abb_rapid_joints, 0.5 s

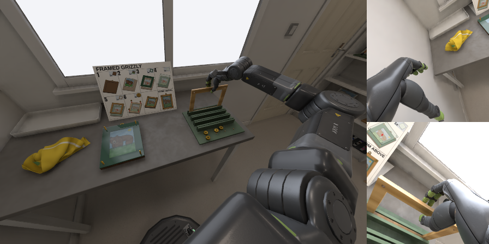R joints 127 87 -118 92 -109 48 -153, 519 -569 184, 20 -5 -98, 94 -26 21, 26, tips 15 26 125, 24 67 126, 6 67 126, -10 40 66, -21 39 59. L joints 59 120 -19 124 114 -74 21, 297 406 349, 0 0 -100, -100 0 0, 96, tips 15 12 123, 21 -106 124, 4 -106 125, -13 -107 122, -28 -104 102. Torso joints 229. Base. Head -36 41. Camera 109 -51 539, 55 -45 -71, -59 -81 6
T_ROB_R: MoveAbsJ [127.0,86.6,-117.9,91.6,-108.5,47.7,-152.7], vmax, fine, tool0;
T_ROB_R: g_MoveTo 25.8;
T_ROB_R: Set_thumb [14.8,26.4,124.6];
T_ROB_R: Set_index [23.7,67.2,125.5];
T_ROB_R: Set_middle [6.1,67.2,125.6];
T_ROB_R: Set_ring [-10.0,39.9,65.6];
T_ROB_R: Set_little [-21.2,39.0,59.5];
T_ROB_L: MoveAbsJ [58.7,119.9,-18.8,123.7,114.2,-74.1,21.2], vmax, fine, tool0;
T_ROB_L: g_MoveTo 96.0;
T_ROB_L: Set_thumb [15.0,12.0,123.1];
T_ROB_L: Set_index [21.1,-105.6,124.2];
T_ROB_L: Set_middle [4.0,-106.2,125.3];
T_ROB_L: Set_ring [-12.6,-106.9,121.5];
T_ROB_L: Set_little [-28.2,-104.4,102.2];
Set_torso [229.3];
Set_base [0.0,0.0,0.0];
Set_head [-36.1,40.5];

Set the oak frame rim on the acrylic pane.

T_ROB_R: g_MoveTo 10.3;
T_ROB_R: Set_thumb [14.9,34.9,124.7];
T_ROB_R: Set_index [23.7,58.9,125.6];
T_ROB_R: Set_middle [6.1,58.3,125.7];
T_ROB_R: Set_ring [-10.0,40.0,65.7];
T_ROB_R: Set_little [-20.9,39.0,59.4];
Set_base [0.0,0.1,0.0];
